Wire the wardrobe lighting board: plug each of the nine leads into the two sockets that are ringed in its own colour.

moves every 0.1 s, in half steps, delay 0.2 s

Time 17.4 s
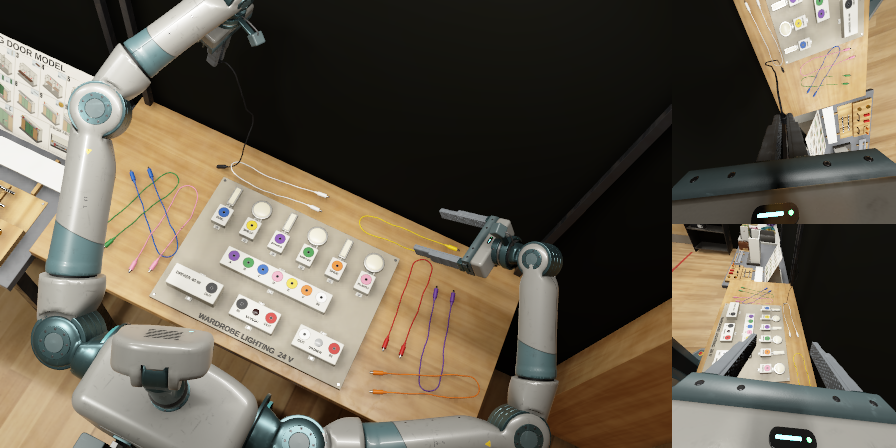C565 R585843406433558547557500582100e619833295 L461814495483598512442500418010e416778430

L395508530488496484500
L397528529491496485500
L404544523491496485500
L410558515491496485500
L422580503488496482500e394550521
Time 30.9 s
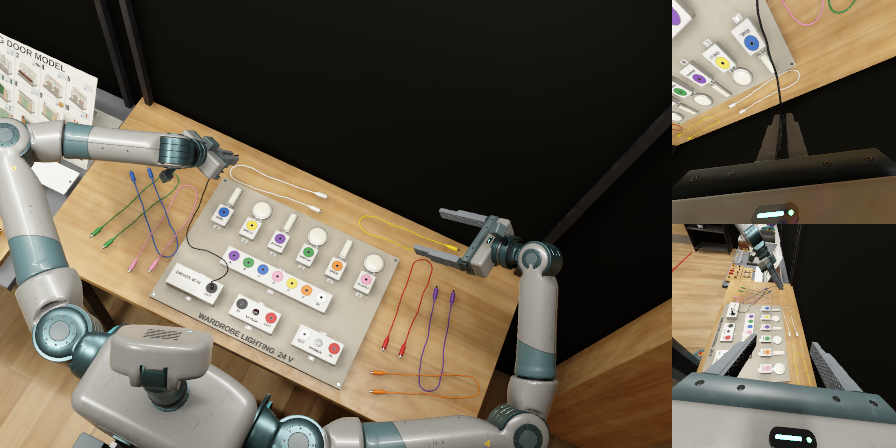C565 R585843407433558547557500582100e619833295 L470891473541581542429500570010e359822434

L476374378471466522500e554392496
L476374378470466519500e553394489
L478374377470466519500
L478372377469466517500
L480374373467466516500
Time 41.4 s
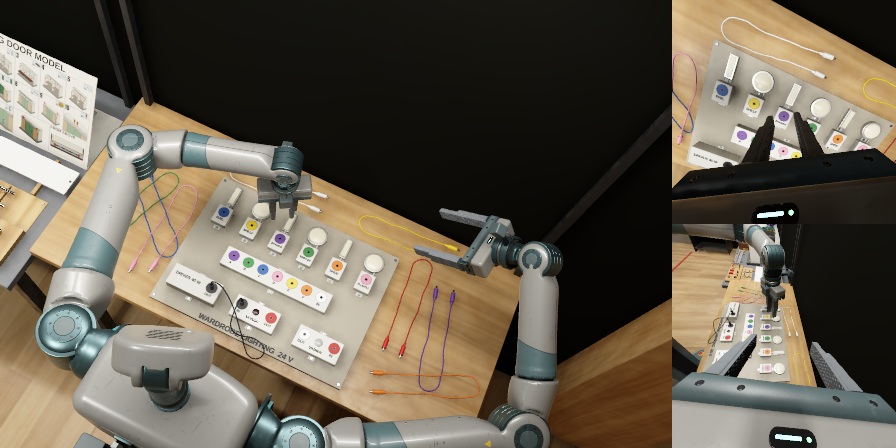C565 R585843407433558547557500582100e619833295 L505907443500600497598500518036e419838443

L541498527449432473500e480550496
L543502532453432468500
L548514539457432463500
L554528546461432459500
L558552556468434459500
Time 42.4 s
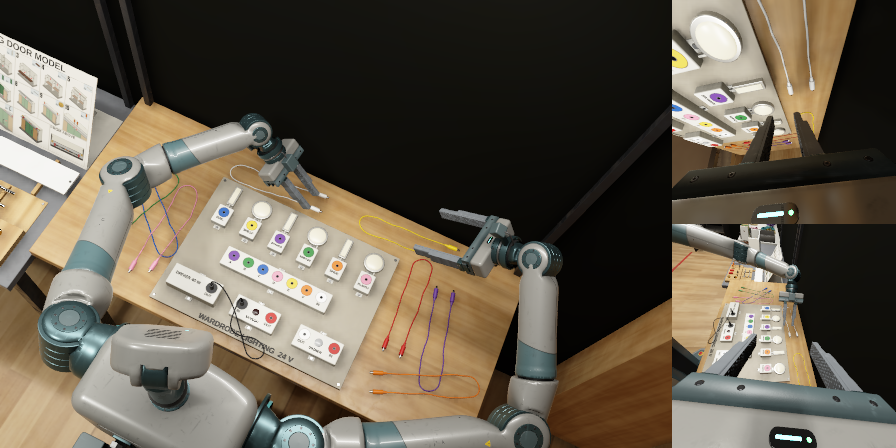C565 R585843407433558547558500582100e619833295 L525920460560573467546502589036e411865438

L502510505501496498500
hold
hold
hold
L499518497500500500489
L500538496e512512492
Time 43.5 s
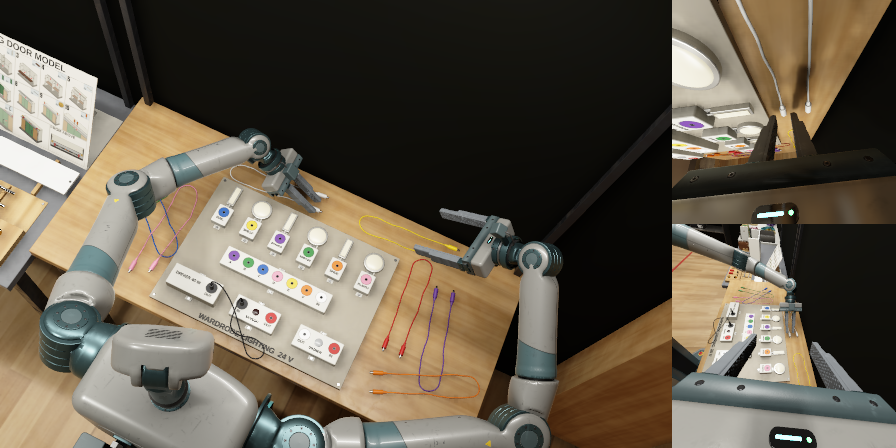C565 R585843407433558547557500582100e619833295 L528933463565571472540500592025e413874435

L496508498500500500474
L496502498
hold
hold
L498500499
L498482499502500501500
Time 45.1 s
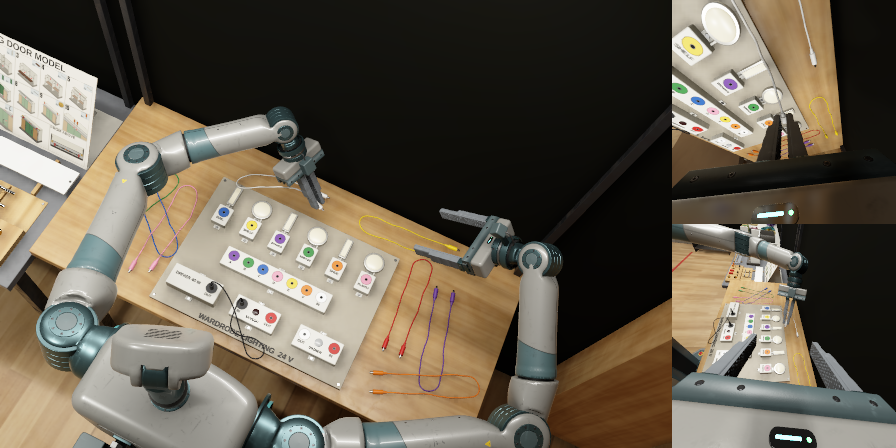C565 R585843406433558547557500582100e619833295 L528905449536587466571499571010e422852441

L511500426550572526500
L515506428550572520500e581454475
L518508429553572515500e572454475
L522508431553574508500
L524506432554574502500
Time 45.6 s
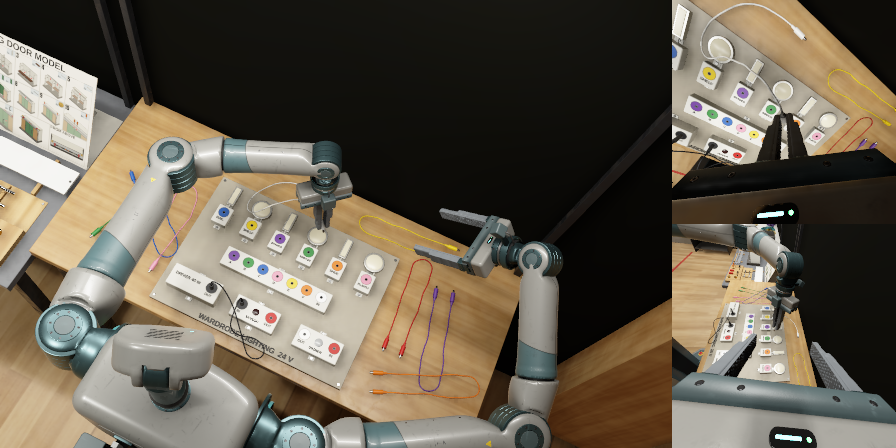C565 R585843407433558547557500582100e619833295 L531904434504599489597499525010e441839437

L528504432554572498500
L532502429554572491500
L534502428552572486500
L535502426550572481500
Re499504506 L533504421546574475500e517492492
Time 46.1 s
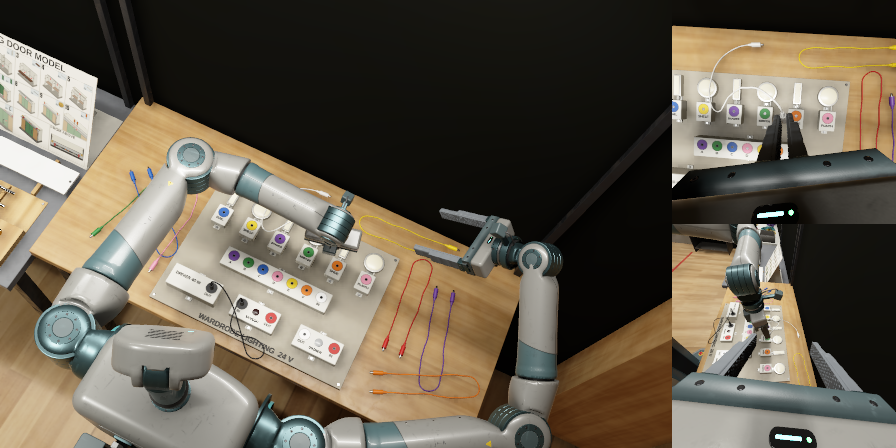C565 R585843406433558547557500582100e619832295 L537906420508596527596499473010e451831433

L526506417543572471500
L501514413539570467500
L473524409533562466500
L446546424522546475500e468558514
L434566442512528483500e468566512
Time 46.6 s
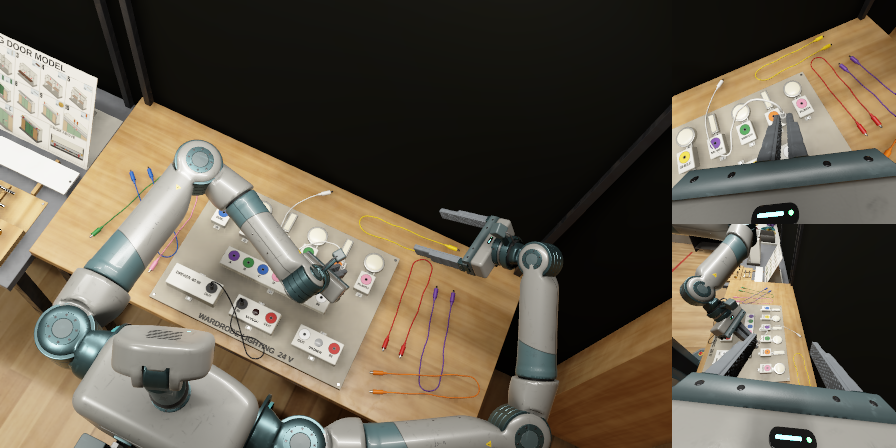C565 R585843406433558547557500582100e619833296 L542908404543579543570500429010e455830431

L446572469
L465568485
L485544495
hold
L496506498
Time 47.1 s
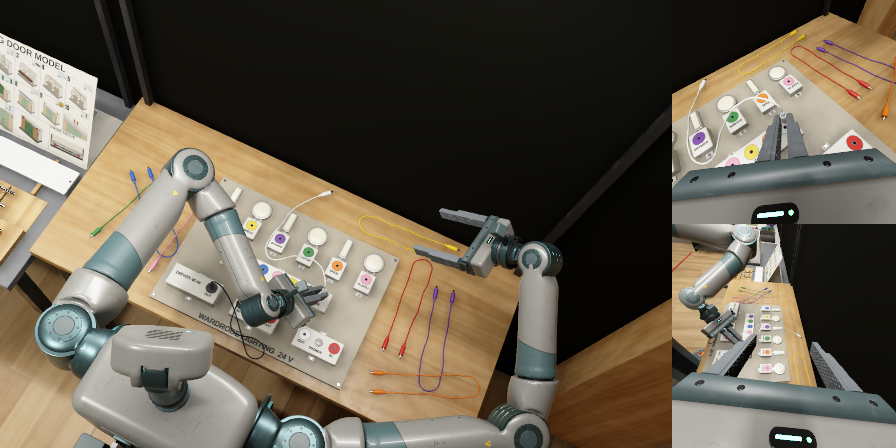C565 R585843407433558547557500582100e619833296 L532920395558571540557499418010e449843434

hold
hold
hold
hold
L496508500503500499500
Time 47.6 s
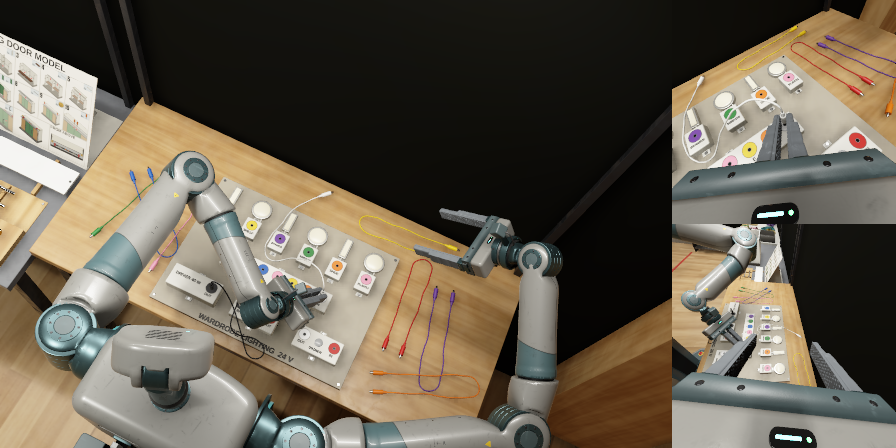C565 R585843406433558547557500582100e619833296 L532922394558571540558500418010e448845433

L496518500
L496526500
L496528498e502518496
L496530498
L495530498
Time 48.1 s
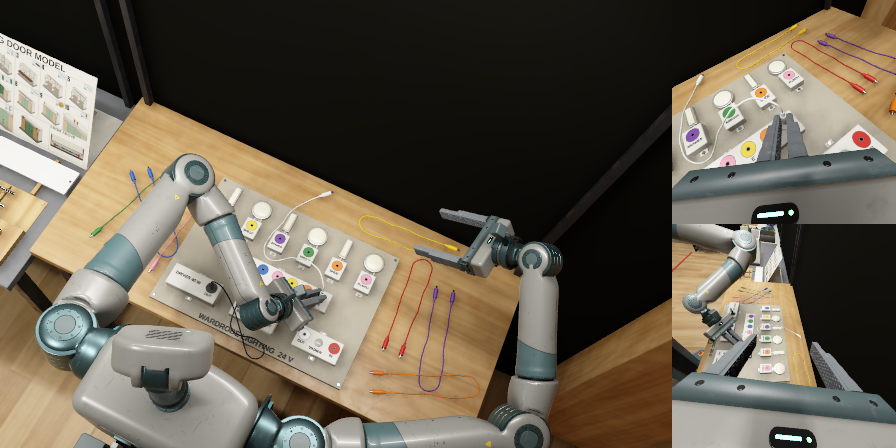C565 R585843406433558547557500582100e619833296 L532925395558570541558500418010e448848433

L496530498
L496522498
L496508498
L497498501
L497496501
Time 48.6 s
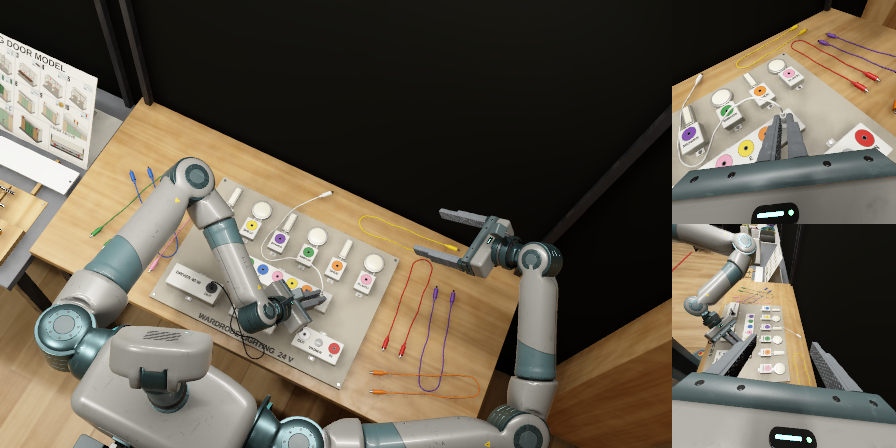C565 R585843406433558547557500582100e619833296 L532927395559569542558500418010e448850432

hold
L496494498
hold
hold
hold
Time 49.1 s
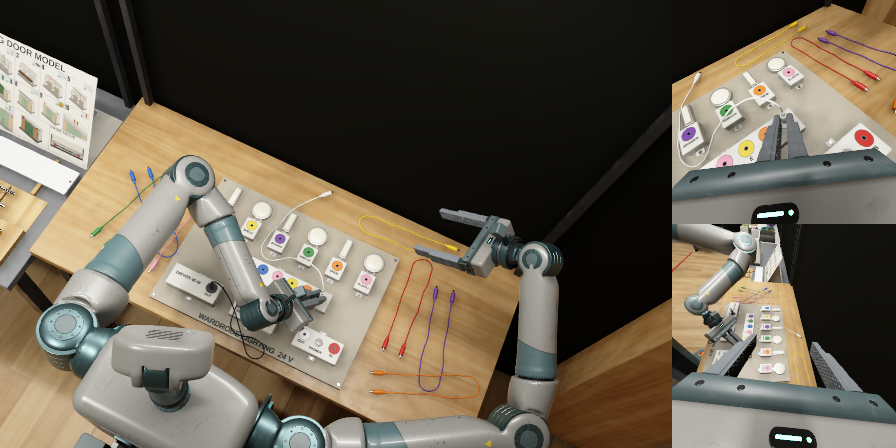C565 R585843407433558547557500582100e619833296 L532927395558571541558500418010e448849433

L496494498501500498516
hold
hold
hold
L491492496
L482478487e501484503
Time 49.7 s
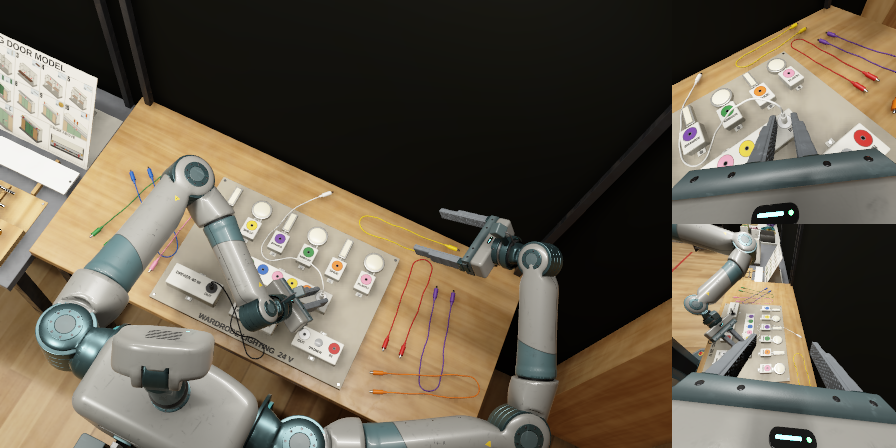C565 R585843406433558547557500582100e619833296 L532926395558570541558500418026e448849433

L468454479498506504500e493458510
L457428474497518507500e475422522
L459414484493536516500e443378536
L470416504489556526500e414340536
L484432521488572532510e408312525
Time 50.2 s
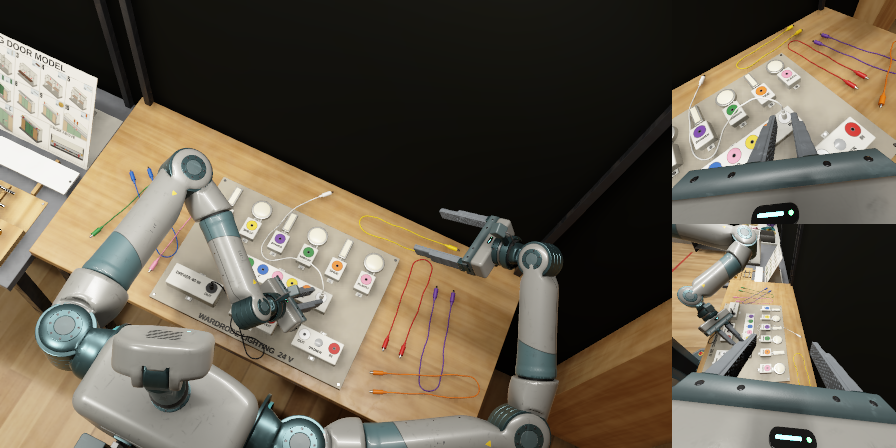C565 R585843406433558547557500582100e619833296 L527919392559572537553500415026e447844434

L493450534488578536500e426306504
L499466537490574533500e463318479
L502476536492562527500
L501484531497550523500
L500488530500544520500
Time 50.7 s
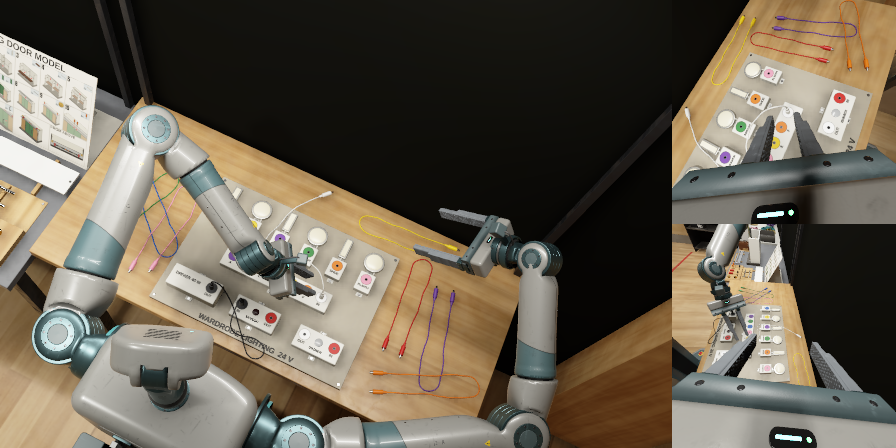C565 R585843407433558547557500582100e619833296 L524908397550587504507501400036e433809438

L499492532503542519500e534434463
L498494534505542518500e512490492
L496498533505544518500e494542519
L494500532506546520500e485576535
L493502541509556524500
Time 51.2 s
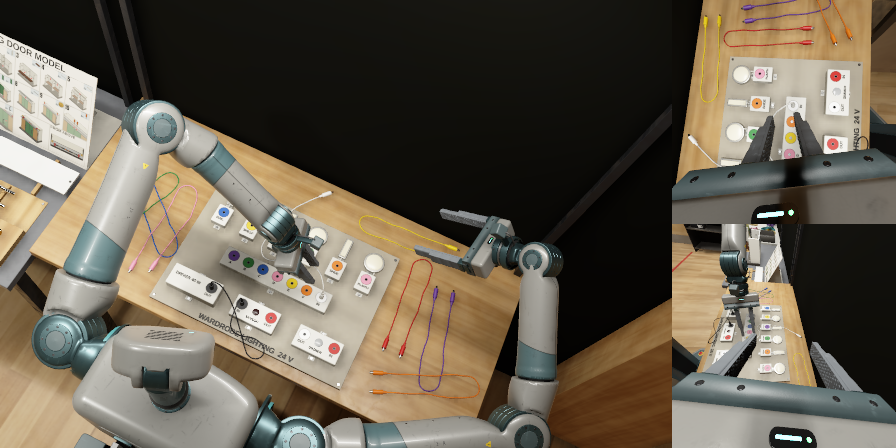C565 R585843406433558547557500582100e619833296 L525906404536593492475501403036e437789430

L492502551514568528500
L493500560519578530500
L495500566524582530500
L497498571529582528500e564514478
L497498575531582523500e561506477
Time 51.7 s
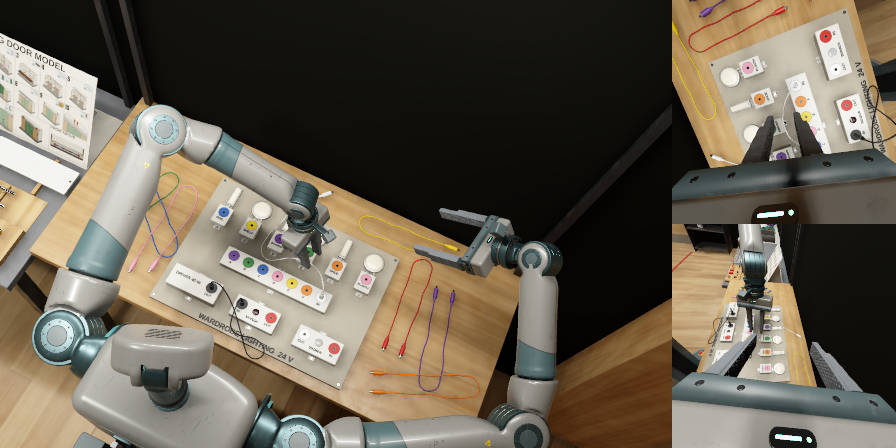C565 R585843407433558547558500582100e619833295 L524907414514598489436500423036e438802435

L500498579535582520500e555496474
L502498580537582514500e543492477
L504498580539582511500e530490483
L508496580539582506500e516488488
L511494579540582503500
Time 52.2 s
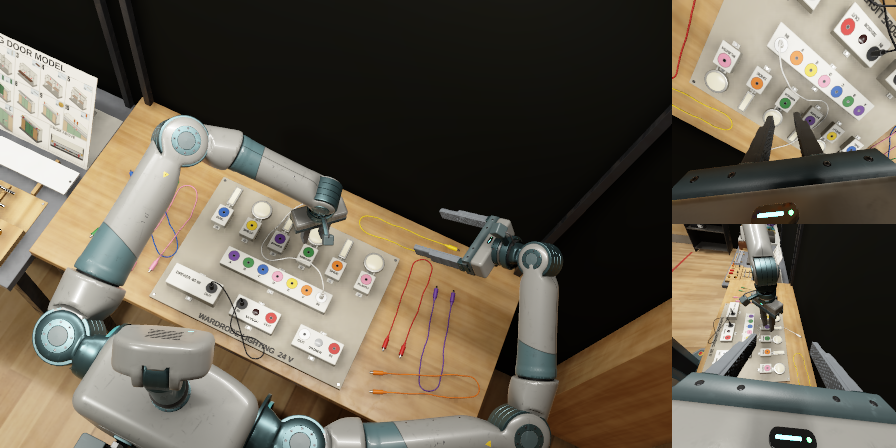C565 R585843406433558547557500582100e619833295 L524907430497600509404500472036e449803430

L513494578540582498500
L516494577541582492500
L517494575538582488500
L519498574536582483500e431524537
L521504575533582480500e416546546
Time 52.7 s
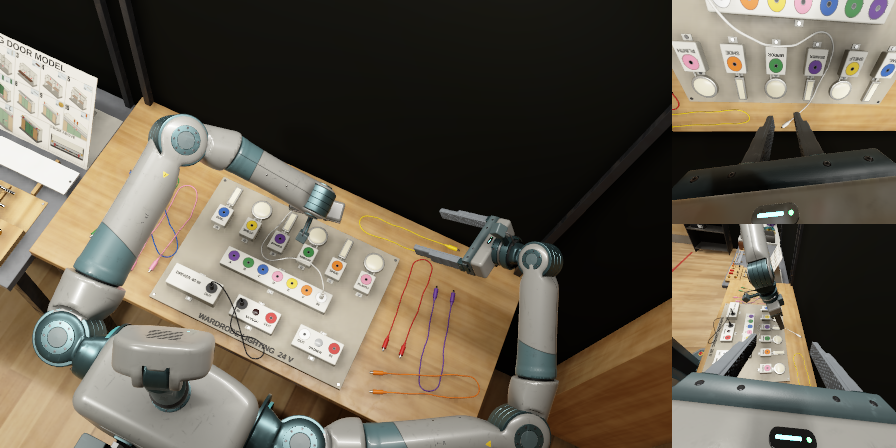C565 R585843406433558547557500582100e619833296 L528907446511593535405500530036e448800430

L523520580531582474500
L525536586528580471500
L523560587524572471500
L520582583518562475500
L513586569513546482500
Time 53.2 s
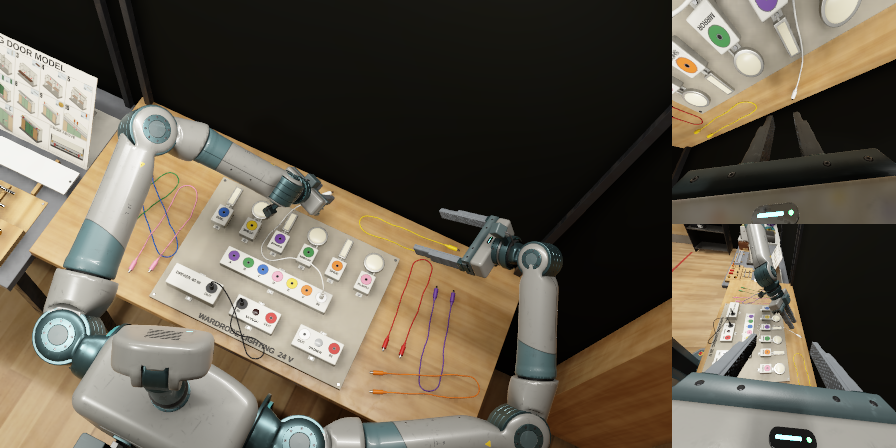C565 R585843407433558547557500582100e619833296 L533910463547580538437500577036e431808438

L508574552508530488500
L504546530504514491500
hold
hold
hold
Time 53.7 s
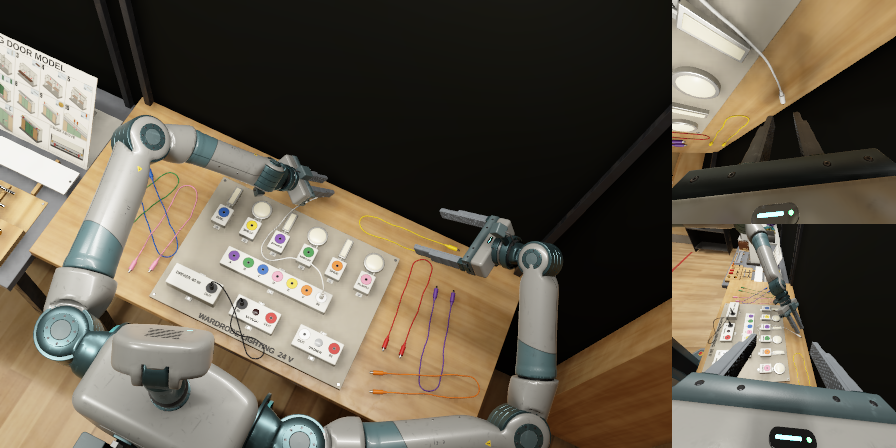C565 R585843407433558547558500582100e619833295 L536925475564572529460499592036e425825442

L497498501500500500500
hold
L498498499
hold
hold
